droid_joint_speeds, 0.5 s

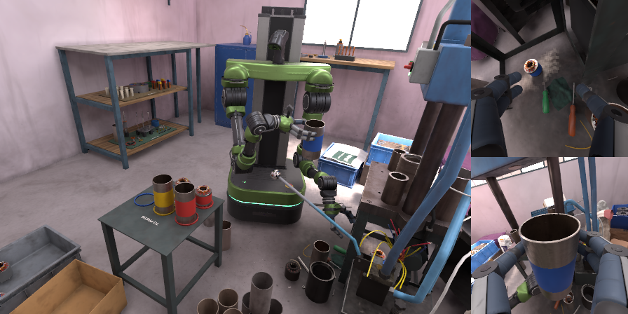R joints -18 35 117 98 -96 73, 476 145 732, 20 97 -14, 97 -22 -12, 70, tips 0 -41 145, 12 46 146, -12 46 147. L joints 12 -14 118 2 -65 103, 467 388 242, 24 67 -70, 68 -63 -37, 86, tips 0 52 145, 12 -51 146, -12 -51 147. Torso joints 10. Base. Camera 1541 -83 1119, -89 -7 -45, -10 99 4

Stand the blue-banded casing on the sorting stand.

[0.68, -0.27, 0.34, 0.20, -0.11, 0.06, 0.56, 0.000, 0.000, 0.000, 0.000, 0.000, 0.000, 0.000, 0.000, 0.000, 0.51, 0.19, -0.73, 0.08, 0.80, 0.41, 0.32, 0.000, 0.000, 0.000, 0.000, 0.000, 0.000, 0.000, 0.000, 0.000, 0.000, 0.000, 0.000, 0.000]
